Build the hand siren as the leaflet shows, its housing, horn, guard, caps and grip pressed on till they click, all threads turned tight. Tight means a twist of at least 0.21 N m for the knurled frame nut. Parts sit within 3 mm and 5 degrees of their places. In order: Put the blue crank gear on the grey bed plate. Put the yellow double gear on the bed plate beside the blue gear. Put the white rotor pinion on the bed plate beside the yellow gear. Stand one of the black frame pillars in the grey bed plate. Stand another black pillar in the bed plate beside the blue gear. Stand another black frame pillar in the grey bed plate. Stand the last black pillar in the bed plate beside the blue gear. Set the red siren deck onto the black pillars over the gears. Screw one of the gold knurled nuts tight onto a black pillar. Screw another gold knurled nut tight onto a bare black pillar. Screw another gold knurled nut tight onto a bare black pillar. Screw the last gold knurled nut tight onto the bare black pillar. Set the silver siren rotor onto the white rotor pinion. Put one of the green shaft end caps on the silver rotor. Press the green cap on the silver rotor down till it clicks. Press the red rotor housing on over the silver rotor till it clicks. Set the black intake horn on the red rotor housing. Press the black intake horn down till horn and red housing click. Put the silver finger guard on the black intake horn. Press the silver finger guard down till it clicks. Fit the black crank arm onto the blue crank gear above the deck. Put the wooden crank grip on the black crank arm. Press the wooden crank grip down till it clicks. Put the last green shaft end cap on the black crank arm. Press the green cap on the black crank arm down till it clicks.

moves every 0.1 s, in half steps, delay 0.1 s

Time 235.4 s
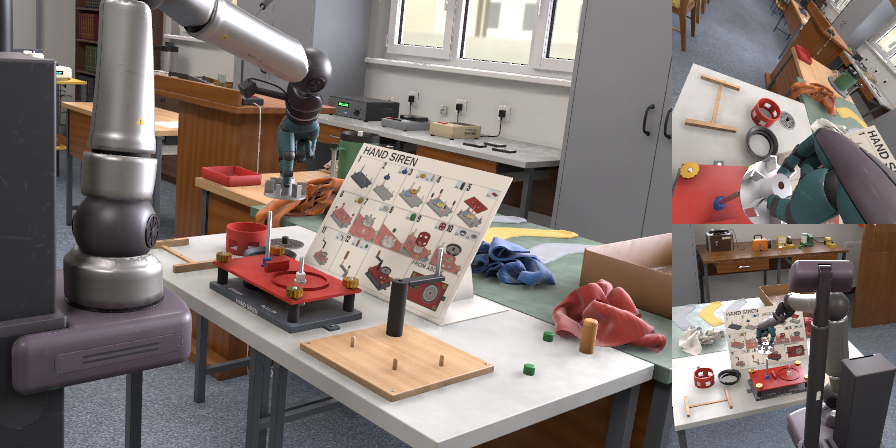C513 R483566619500600501485499599012t516527624i516563626m506545563r490543556l478542551e427484538

R541544392
R534558415
R523566443e510504533
R512562468e511506541
R504552485
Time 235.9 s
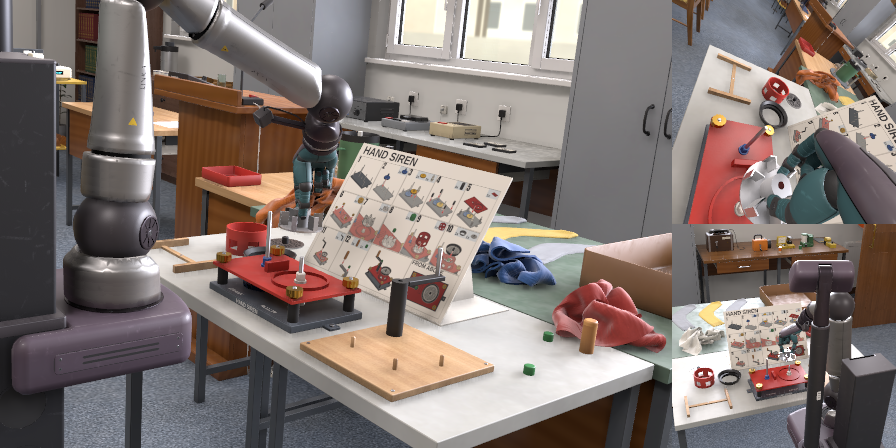C513 R490578599500600501485499599012t516527624i516563626m506545563r490543556l478542551e429484540

R501530494
R499514496
hold
hold
hold
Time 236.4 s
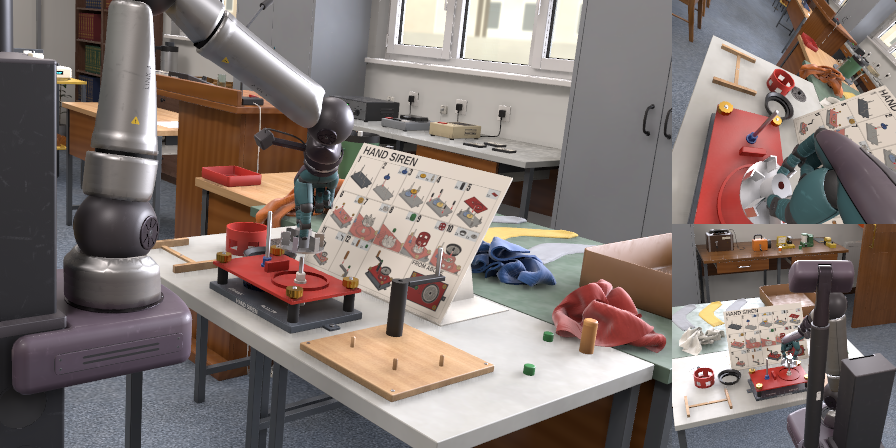C513 R491583598500600500485500599012t516527624i516563626m506545563r490543556l478542551e430485543

R500504498500500498500
R502510500
R502516500499498496500
R502516500
R500520500t503516496
R500522498
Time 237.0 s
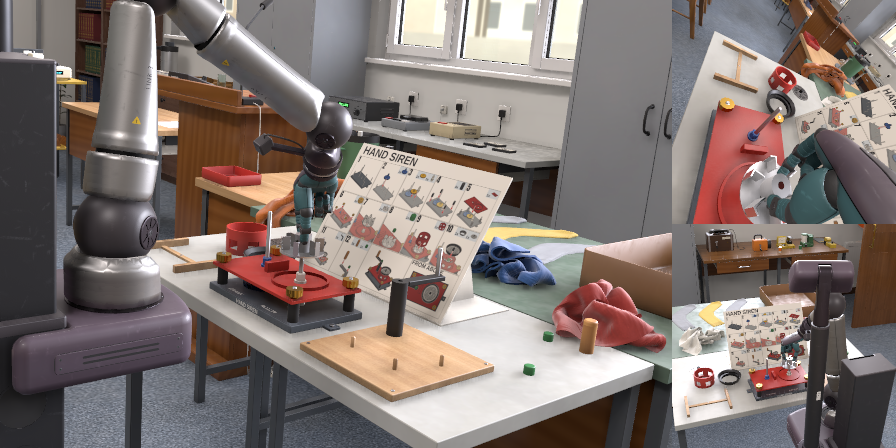C513 R491586599502600500484501599012t516527624i516563626m506545563r490543556l478542551e431485545

R500522498
R500518498
R500516498
R500514498
R500516498
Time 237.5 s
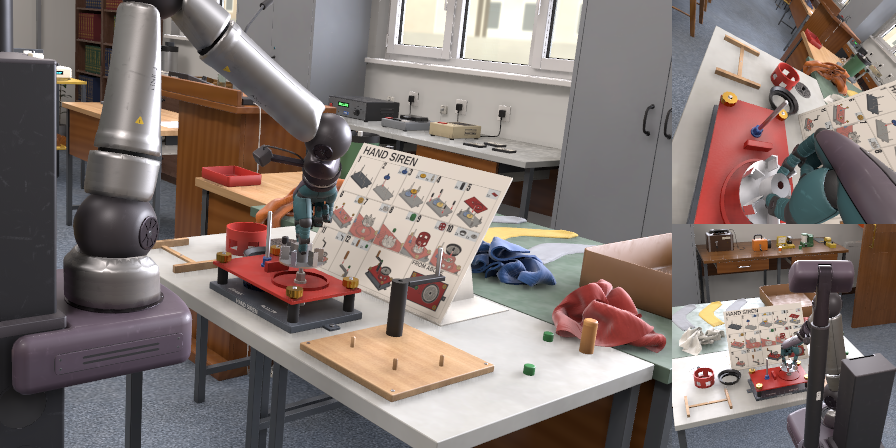C513 R491591599502600500484501599011t517527624i516563626m506545563r490543556l478542551e433486549

R500518498
R499518496t500516495
R500516498
R498512496
R498510498
